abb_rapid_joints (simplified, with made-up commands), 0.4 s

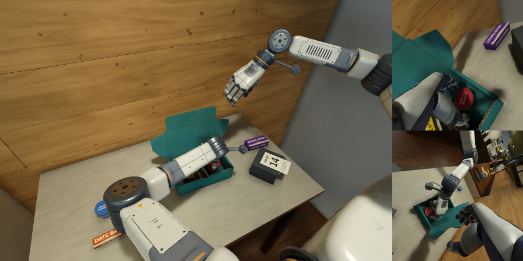R joints 101 40 -89 83 119 -69 -70, 604 -126 342, 33 0 -94, -25 96 -9, 56, tips 15 11 125, 21 84 125, 4 80 125, -13 81 122, -28 88 110. L joints 69 22 -92 93 37 -59 58, 577 -17 68, 3 1 -100, -90 43 -2, 66, tips 15 -6 124, 21 -87 126, 4 -87 126, -13 -87 121, -28 -89 109. Torso joints 754. Base. Camera 100 296 743, 68 -32 -66, -43 -90 0
T_ROB_R: MoveAbsJ [101.4,39.9,-89.4,83.3,119.1,-69.1,-70.2], v10, fine, tool0;
T_ROB_R: g_MoveTo 56.1;
T_ROB_R: Set_thumb [14.9,11.1,124.6];
T_ROB_R: Set_index [21.1,83.8,125.3];
T_ROB_R: Set_middle [4.4,80.4,125.4];
T_ROB_R: Set_ring [-12.8,81.3,121.7];
T_ROB_R: Set_little [-28.4,87.5,109.8];
T_ROB_L: MoveAbsJ [68.8,22.0,-91.8,92.5,36.9,-58.6,58.0], v10, fine, tool0;
T_ROB_L: g_MoveTo 65.6;
T_ROB_L: Set_thumb [15.2,-6.3,124.4];
T_ROB_L: Set_index [21.4,-86.7,125.6];
T_ROB_L: Set_middle [4.0,-87.1,125.6];
T_ROB_L: Set_ring [-12.9,-86.8,121.2];
T_ROB_L: Set_little [-27.6,-89.1,109.2];
Set_torso [753.8];
Set_base [0.0,0.0,0.0];

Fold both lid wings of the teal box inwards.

T_ROB_R: MoveAbsJ [94.5,38.0,-91.3,80.5,119.6,-70.7,-90.4], v200, fine, tool0;
T_ROB_R: g_MoveTo 64.7;
T_ROB_R: Set_thumb [14.9,7.1,124.4];
T_ROB_R: Set_index [21.0,87.1,125.1];
T_ROB_R: Set_middle [4.4,86.8,125.5];
T_ROB_R: Set_ring [-12.8,87.3,121.8];
T_ROB_R: Set_little [-27.8,88.9,109.1];
T_ROB_L: MoveAbsJ [76.2,30.1,-94.4,100.1,48.3,-50.7,37.7], v150, fine, tool0;
T_ROB_L: Set_thumb [15.3,-6.4,124.4];
T_ROB_L: Set_middle [4.0,-87.3,125.6];
T_ROB_L: Set_ring [-12.8,-87.0,121.2];
T_ROB_L: Set_little [-27.3,-88.3,109.1];
Set_base [0.0,0.2,0.0];
